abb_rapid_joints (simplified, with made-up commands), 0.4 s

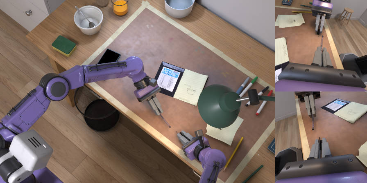R joints 123 37 19 86 42 -54 78, 591 -194 19, 21 80 -55, 97 -26 0, 11. L joints 101 3 42 45 39 -79 100, 605 -58 44, -21 -81 -55, -97 26 -1, 7. Torso joints 566. Camera 63 -437 1605, 32 29 -90, 65 -76 -2
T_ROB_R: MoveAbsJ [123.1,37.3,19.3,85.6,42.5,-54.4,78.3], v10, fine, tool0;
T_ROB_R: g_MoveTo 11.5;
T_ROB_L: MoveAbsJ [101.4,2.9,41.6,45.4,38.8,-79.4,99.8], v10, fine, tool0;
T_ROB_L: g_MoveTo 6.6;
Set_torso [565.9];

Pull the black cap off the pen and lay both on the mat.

T_ROB_R: MoveAbsJ [123.0,37.4,19.3,85.6,42.5,-54.2,78.1], v10, fine, tool0;
T_ROB_R: g_MoveTo 40.5;
T_ROB_L: MoveAbsJ [101.3,2.8,41.6,45.2,38.8,-79.5,99.8], v10, fine, tool0;
T_ROB_L: g_MoveTo 0.4;
